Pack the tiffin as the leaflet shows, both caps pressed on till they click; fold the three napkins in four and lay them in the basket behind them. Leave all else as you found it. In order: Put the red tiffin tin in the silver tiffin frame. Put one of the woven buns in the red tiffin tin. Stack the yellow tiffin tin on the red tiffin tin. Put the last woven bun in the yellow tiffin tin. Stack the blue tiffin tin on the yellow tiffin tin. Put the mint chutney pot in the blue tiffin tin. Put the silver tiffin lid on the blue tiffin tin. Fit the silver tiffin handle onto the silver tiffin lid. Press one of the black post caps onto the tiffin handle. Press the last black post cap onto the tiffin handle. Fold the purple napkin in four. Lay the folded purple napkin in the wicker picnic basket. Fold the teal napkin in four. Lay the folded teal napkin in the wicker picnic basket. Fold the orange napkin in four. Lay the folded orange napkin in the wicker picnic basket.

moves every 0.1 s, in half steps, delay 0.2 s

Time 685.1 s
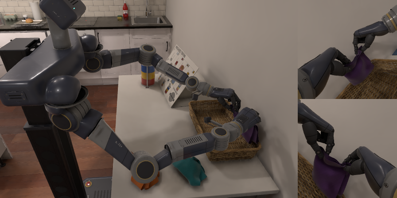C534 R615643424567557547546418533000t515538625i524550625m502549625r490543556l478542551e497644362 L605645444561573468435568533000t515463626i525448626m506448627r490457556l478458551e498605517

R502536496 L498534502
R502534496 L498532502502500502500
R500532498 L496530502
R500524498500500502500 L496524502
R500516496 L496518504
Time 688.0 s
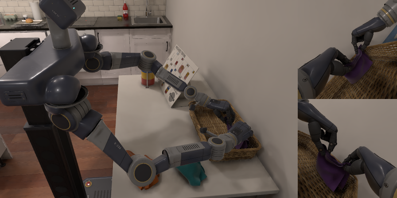C534 R610662422558569543555428542000t515538625i524550625m502548625r490543556l478542551e495645360 L601663443553580472430560538000t515463626i525448626m506448627r490457556l478458551e498612514

R490498495498500504500 L490504501504502504500
R491500493496500506500 L492500503
R490500495496498506500 L492504503502500504500
R490500495496500504500 L492502503502500504500
R491498493496500504500 L490502501504500504500
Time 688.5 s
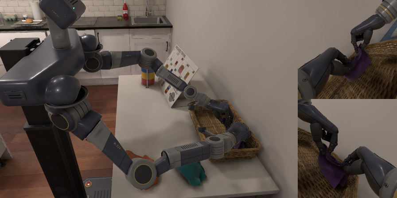C534 R607663422554574542558432545000t515538625i524550626m502548625r490543556l478542551e495643355 L600664443550582472428557540000t515463626i525448626m506448627r490457556l478458551e499609514

R491498493496500504500 L490502501
R491500493496500506500 L492502501502502502500
R488502495496500506500 L492504503502502504500
R490500495496498504500 L492504505504500504500
R490500495496498504500 L492504503504500504500
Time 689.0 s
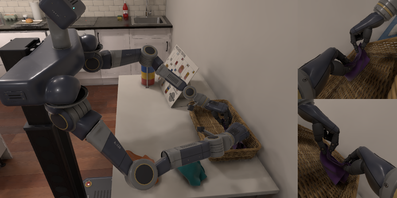C534 R605665421550577539561437548000t515538625i524550626m502548625r490543556l478542551e496640351 L598666443547584474427554542000t515463626i525448626m506448627r490457556l478458551e500605513

R491502493496500504500 L492502503
R491502493496500504500 L492502503502502504500
R490502495496500506500 L492504503504502504500
R490500495496500504500 L494504503
R490500495496500504500 L492502503502500502500
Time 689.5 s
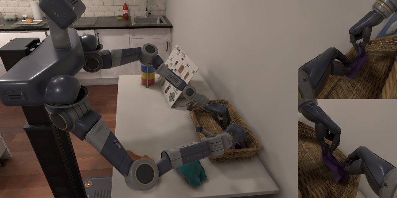C534 R602667421546581538562441551000t515538625i524550626m502548625r490543556l478542551e496637348 L596668443543587475425550543000t515463626i525448626m506448627r490457556l478458551e500602512

R490502495496500504500e507478489 L492504503502500504500
R491502493496500504500e507480491 L492504503504500504500
R491504493496500506500 L492504503504500504500
R490504495496500504500 L492504503
R490502495496500504500 L492504503504502502500
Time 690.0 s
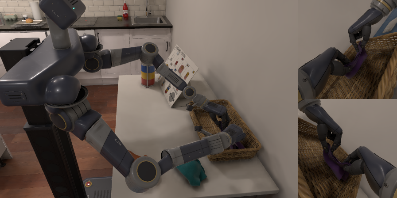C534 R600668421542584535564445554000t515539625i524550626m502548625r490543556l478542551e498633345 L595670443540588476424547545000t515463626i525448626m506448627r490457556l478458551e501600510

R488502495496500504500 L492504503504502504500
R488502495496500504500 L494502503
R490504495496500506500 L492504503502500504500
R490504495494500505500 L492506503504500504500
R490504495494500503500 L492504503504500504500
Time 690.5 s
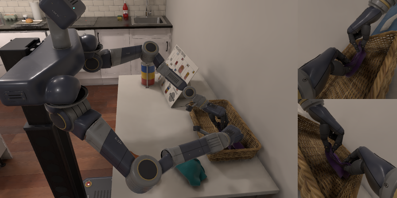C534 R597670420538587533566450556000t515539625i524550626m502548625r490543556l478542551e498630344 L593671442537590478423543547000t515463626i525448626m506448627r490457556l478458551e502598509

R491504493496500504500 L492504503
R489504493496500506500 L492504503504502502500
R488504495496500504500 L492504505504502504500
R490504495496500504500 L494502505
R491504493496500506500 L494504503502500502500
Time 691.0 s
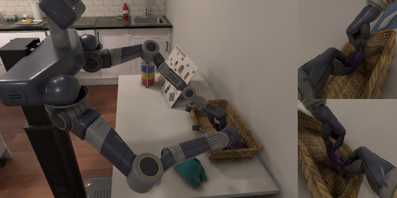C534 R595672420534590529568455559000t515539625i525551626m502548625r490543556l478542551e499626343 L592673442534592480422540548000t515463626i525448626m506448627r490457556l478458551e502596507

R490504495496500506500 L492506503504500504500
R490504495494500503500 L492504505504500504500
R488504495494500503500 L492504503504500504500
R489504493496500504500 L494504503
R491504493496500504500 L494504505504502502500
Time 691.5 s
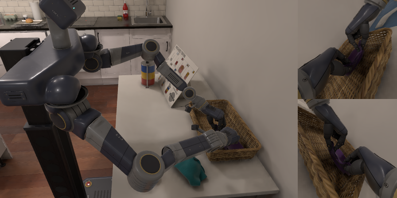C534 R593674420530592526569460561000t515539625i525551626m502548625r490543556l478542551e500624342 L590675442530593481421536549000t515463626i525448626m506448627r490457556l478458551e503594506

R490504495496498506500 L492504505504502502500
R490506495496498506500 L494504505504500502500
R489506493496500504500 L494504505504500504500
R489506493494500503500 L494504503
R491504493494500503500 L492504503502500504500e502512502
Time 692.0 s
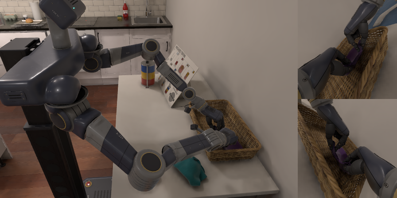C534 R591676420525594524570465563000t516539625i525551626m502548625r490543556l478542551e501623342 L589677442527595483420532551000t515463626i525448626m506448627r490457556l478458551e503593504

R491506493494500505500 L492506505504502504500e500512504
R491504493e506488503 L493504507e498510500
R493504493496500504500 L494502505502500502500e500506502
L496500504
R495500494 L498500504502500500500
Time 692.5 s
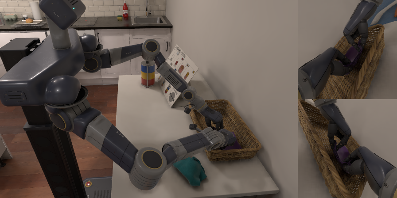C534 R588678419521596520570471565000t516540625i525552626m502548625r490543556l478542551e501620342 L587679442524596485420528552000t515463626i525448626m506448627r490457556l478458551e503593504

L497498506
hold
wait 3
Rt501522491m503491495
R499500494t501516493i497490496m503495496r500499502l500499501 Lt502481493i497510496m499508495r500501502l500501501
Rt500507497i498497498m503501498r500499503l500499503 L497498506502500500500t501490497i498503498m500503497r500502506l501501503
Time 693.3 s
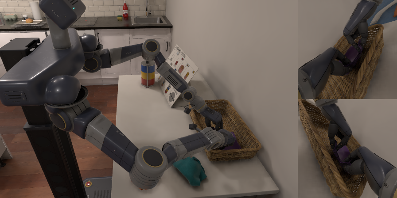C534 R588679419520596519570472565000t516540625i525552626m502548625r490543556l478542551e502619342 L587679442523596485419527552000t515463626i525448626m506448627r490457556l478458551e503593503

R498500496498500502500t498495500i499507500m501510500r500498508l501497506 Lt500503499i500491501m500493499l501502507
Rt498497500i498503499m502506500r500499505l501498507 L500498504t500499499i499498499m500498499r500501508l501501505
R496500498t497489500i498509498m502512500 Lt500508499i499490499m500491499l500501502
R496500500498500500500t499496500i499504499m501504500r500500502 Lt500503500i499498499m500497500r500501503l500500502
R496500500498500502500t500492500i500508500m500508500 L496498500500500502500t500509500i500492500m500492500r500500501
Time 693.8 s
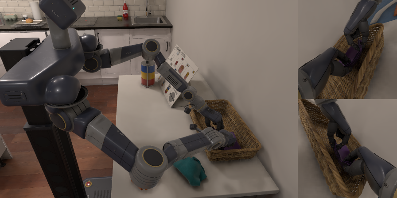C534 R588679419520596518571473565004t516538624i524557626m506556625r490541563l479539557e502619342 L587679442523596486419527552005t515463625i524443627m506443626r490459563l479460557e503593503

R496496502t500496500i501504501m499503501r500500502 L496496500502500502500t500504500i500498500m500497500
R494488501498500502500t500495500i500505500m500505500r500500502 L494488499502500502500t500506500i500495500m500495500l501500501
R490478501496500504500t500497500i500503500m500503500 L490478499502500504500t500503500
R488472499 L486472501502500504500t500503500i500497500m500497500e495482508
R488470501498500502500 L486470501l500501501
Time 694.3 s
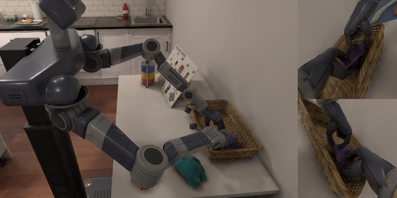C534 R587678419518597517571475566021t515529624i524565625m506565625r490541565l478539559e502618342 L587678442521597487419525553020t515471624i524436626m506436625r490460566l478460559e503592503

R490468499 L488468503502500500500
R490468499 L488468503
R488468497502500498500e501480492 L488468501498500498500
R488470497t500499500i500501500m500501500 L488470503i500499500
R488468495502502496500 L488470505498500498500
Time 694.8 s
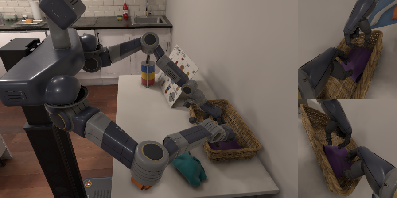C534 R585671418517597515571477566025t515527624i524567625m506567625r490541566l479539559e502612340 L584671443520597488419523553026t515474624i524433626m506433625r490460566l479461560e502583503

R489470493502502496500t500498500i500501500m500501500 L487470507498500496500t500501500i500499500m500499500
R489470493504502496500 L487468507496498496500
R491470493504502496500t500498500i500501500m500501500 L485470507496498496500t500502500i500499500m500498500
R489470493504500494500i500501500 L485470507497498494500
R489472491504500494500m500501500 L487472507
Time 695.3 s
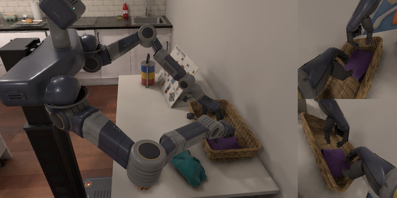C534 R583663416520596518572473565028t515525624i524568625m506568625r490541566l479539559e500607335 L581663444523596486419527552027t515474624i524432626m506432625r490460566l478461560e499575505

R492482495 L492482503498500498500
hold
R498498502i500501500m500501500 L498498502t500501500i500499500m500499500
R494490497502502498500 L496490504498500498500
R491476493502502496500t500499500i500502500m500501500e495486492 L490478505498500496500t500502500i500498500m500499500
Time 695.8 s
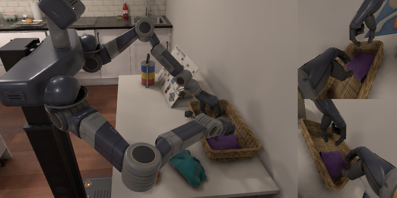C534 R581657415523595520571469564030t515524624i524569625m507569625r490541566l479539559e498605332 L579657445526595484419531551030t515476624i524431626m506431625r490460566l478461560e496569505

R487470491504502496500i500501500e493484489 L486472505499498494500t500501500
R489470491504502496500 L490482503498498496500
R492482495502500496500
L500500502
R498500504
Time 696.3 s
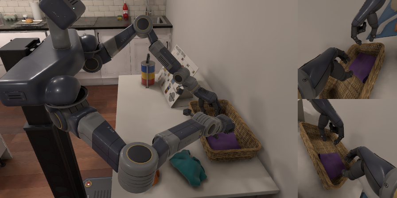C534 R580652413526594523571466561032t514524624i524571625m507570625r490541566l479539559e495602329 L578653446529594483420534550033t515477624i524429626m506429626r490460566l478461560e494564504

hold
hold
Le503514514
hold
R498498502
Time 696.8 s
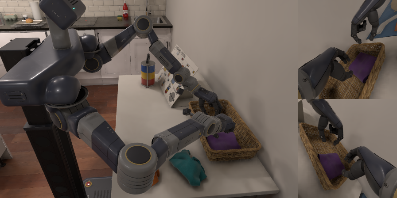C534 R580651413527594523570465562032t514523624i524571625m507570625r490541566l479539559e495602328 L578653446529594483420534549033t515477624i524429626m506429626r490460566l478461560e494565505

hold
Le503514512
hold
hold
hold
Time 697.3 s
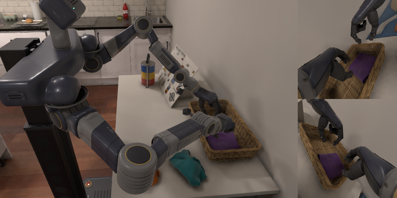C534 R580651413527594523570465562032t514523624i524571625m507570625r490541566l479539559e495602328 L578653446529594483420534550033t515477624i524429626m506429626r490460566l478461560e494566507

hold
B497502500
B487509500
B474517501
B463525501
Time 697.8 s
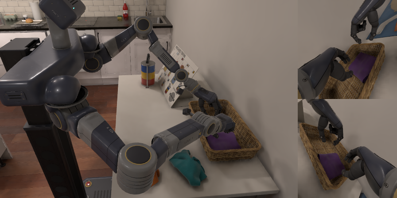C534 R580651413527594523571465562032t514523624i524571625m507570625r490541566l479539559e494602329 L578653446529594483420534549033t515477624i524429626m506429626r490460566l478461560e494567508

B456529501
B454531501
B456530502
B462526501
B472519500
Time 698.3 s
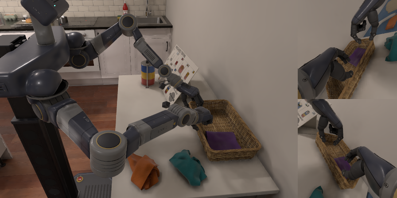C534 R558650426527594523570465562032t514523624i524571625m507570625r490541566l479539559e474602340 L556652459530594483420534549033t515477624i524429626m506429626r490460566l478461560e473566520

L502502496 B484511500
hold
hold
hold
hold
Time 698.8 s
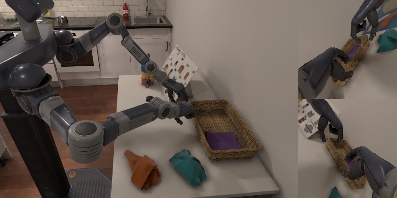C534 R544651434527594523570465562032t514523624i524571625m507570625r490541566l479539559e461602349 L543653467529594483420534549033t515477624i524429626m506429626r490460566l478461560e459567528

hold
hold
hold
hold
hold
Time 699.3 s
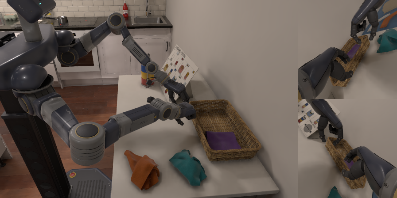C534 R545651433527594523570465562032t514523624i524571625m507570625r490541566l479539559e461602348 L543653467529594483420534549033t515477624i524429626m506429626r490460566l478461560e459567528

hold
R496500498498502502500t501498500i500501500m500502500
R499504494498506504500t501497500i500503500m500503500
R503510486495510508500
R506516480493514511500t500496500i500504500m500503500
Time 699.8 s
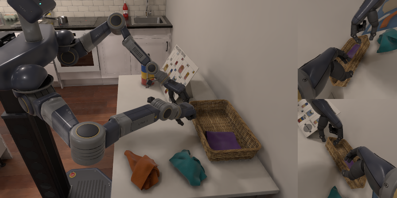C534 R545651433526594522571466562033t515523624i524571625m507571625r490541566l479539559e461602348 L543653467529594483420534549033t515477624i524429626m506429626r490460566l478461560e459567528

R506520476491518515500
R507524472488520517500t500496500i500503500m500504500
R507524472488520517500i500502500
R506526474489520515500t500497500i500502500m500503500
R506536476491518513500i500502500e516494522
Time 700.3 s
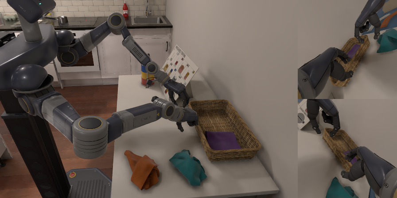C534 R547657427517598512582479553043t515518624i524576625m507575625r490541566l479539559e463598351 L543653467529594483420534549033t515477624i524429626m506429626r490460566l478461560e459567528

R506544480493514511500t500498500i500502500e516504522
R504550482493512509500m500501500
R501552486495512508500i500501500
R501548490497510506500t500499500
R501540492497508506500
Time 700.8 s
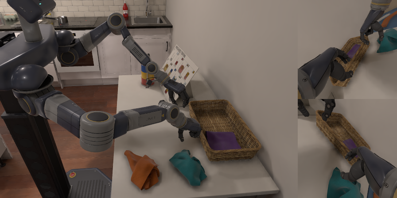C534 R549668420506600503591494541049t515515624i524579625m507579625r490541566l479539559e466598355 L543653467529594483420534549033t515477624i524429626m506429626r490460566l478461560e459567528

R499528494498506504500
R498516498498504502500
hold
hold
R498498500
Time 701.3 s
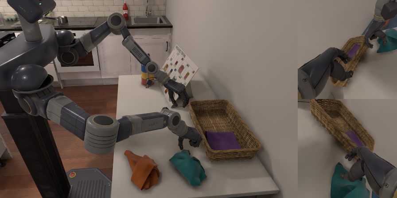C534 R549678418501600500594499534050t515514624i524579625m507579625r490541566l479539559e468602358 L543653467529594483420534549033t515477624i524429626m506429626r490460566l478461560e459567528

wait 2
R498502502e502498504
R498506502e503500506
R498510502
R498516502
R498520502500502500500
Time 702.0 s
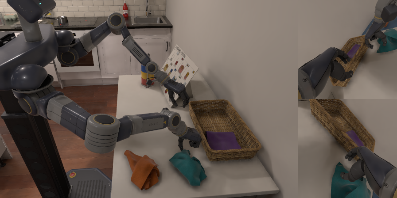C534 R549679418501600500594499534050t515514624i524579625m507579625r490541566l479539559e468602358 L543653467529594483420534549033t515477624i524429626m506429626r490460566l478461560e459567528

R498524502
R498522504
R498518504
R498512502
R496508502
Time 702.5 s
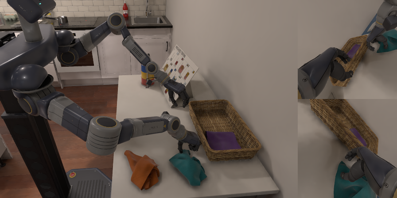C534 R549685418501600500594499533050t515514624i524579625m507579625r490541566l479539559e469606360 L543653467529594483420534549033t515477624i524429626m506429626r490460566l478461560e459567528

hold
hold
R498498500
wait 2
R498500502
R498502502
hold
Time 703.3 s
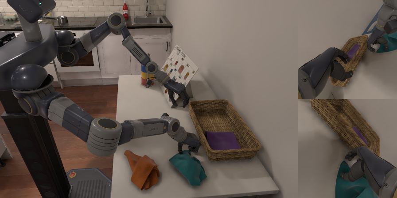C534 R549687418501600500594499533050t515514624i524579625m507579625r490541566l479539559e469607360 L543653467529594483420534549033t515477624i524429626m506429626r490460566l478461560e459567528

R498500500
R498502500
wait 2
R496502500t500501500m500499500
Rt500506500i500497500m500497500r500500499
R496504500t500503500r500499500
Rt500505500i500498500
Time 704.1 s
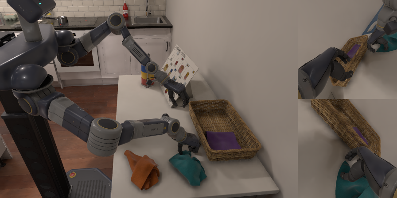C534 R549687419501600500594499533050t515514624i524579625m507579625r490541566l479539559e469608360 L543653467529594483420534549033t515477624i524429626m506429626r490460566l478461560e459567528

Rt501512499i499495500m500495499r500500498l500501498
R500502500t500502500i500499500m500498500r500501500l500500501
Rt501508499i500495499m500495499r500501499l501500499
Rt500500501i500499500m499500500r500500501l501500501
Rt500506500i500497500m500497500r500500499l500500499
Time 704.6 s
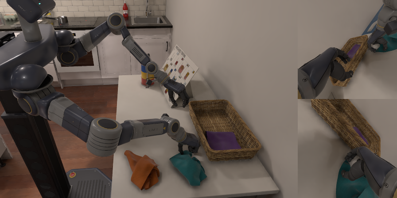C534 R549687418501600500594499533037t515522624i523574625m507573625r490540564l478539558e469608360 L543653467529594483420534549033t515477624i524429626m506429626r490460566l478461560e459567528

Rt500499500i500501500m500500501r500500501l500500501
Rt500507499i500496500m500496500r500500499l500500499
Rt500499500i500499500m500499500r500500501l500500501
Rt500504500m500499500
Rt501508499i500497500m500496499r500500498l501500498
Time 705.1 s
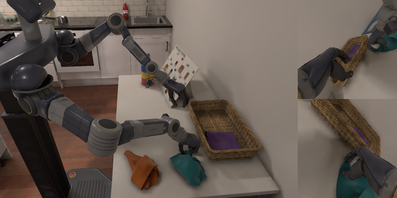C534 R549687419501600500594499533030t515525624i523571625m506570625r490540565l479539558e469608360 L543653467529594483420534549033t515477624i524429626m506429626r490460566l478461560e459567528

R496504500t501511498i500495499m500495498
Rt501516495i499492498m500492497r500500497
Rt501514496i499492498m500493498r500500497l501501498
Rt501510497m500494499l501501498
Ri500496500r500500497l500500498
R496502502t500500501m500499501r500500497l500500498
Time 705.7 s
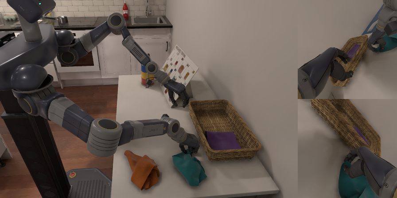C534 R549688418501600500594499533007t516541620i523563623m506562622r490540562l479539556e469608360 L543653467529594483420534549033t515477624i524429626m506429626r490460566l478461560e459567528

Rt499496502i500500501l500500498
Rt499494503m500501502r500501497l500501498
R498504502t499494502i501501501r500501498
Rt500495502i501502501r500502499
Rr500501501l500500501
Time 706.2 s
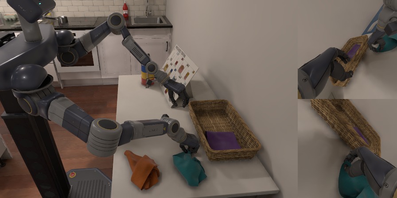C534 R549688418501600500594499533004t516541621i523560624m506559623r490540558l479540553e469608360 L543653467529594483420534549033t515477624i524429626m506429626r490460566l478461560e459567528

Rt499495502m500502501r500500503
Rt499493502i501502501r500498509l500498507
Rt500497501i500502501m500500501r500499507
R496504500t500502500i500499500m500498499r500500502l501500502
Rm500497499r500500497l501501497
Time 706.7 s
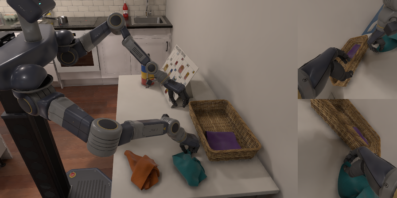C534 R550688419501600500594499533006t515539622i523560624m506560624r490541561l478540555e469608361 L543653467529594483420534549033t515477624i524429626m506429626r490460566l478461560e459567528

Rt500496502i500499501m500499501r500500501l500500501
Rt500500501i500499500m500499500
R494504499t501508498i499496499m500496499r499500500l500500501
R494504499t501513496i499493498m499493497r500500497l501501497
Rt501512495l501501497
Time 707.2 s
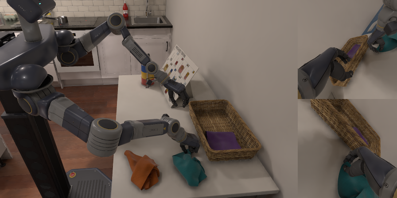C534 R550688419501600500594499533005t515539623i523560625m506558625r490540565l478539558e469608360 L543653467529594483420534549033t515477624i524429626m506429626r490460566l478461560e459567528

Rt501510496i499493498m500494498r500500497l501501498
Rt501511496m500494498r500500497l500500498
Rl500500498
R496504500t501512495i499493498m500494497r500500497l500500498
Rm500493497l500501498
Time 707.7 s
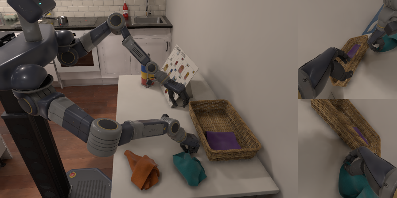C534 R549688419501600500594499533000t516545622i523556624m506554624r490540560l479540555e469608360 L543653467529594483420534549033t515477624i524429626m506429626r490460566l478461560e459567528

R496506500r500501498l500501498
Rr500501498l500501498
hold
Ri499493498m499493497r499501499l500501499
hold
Rt501513495r499502499
Ri499493497
hold
Rt501513494i499492497m500493496
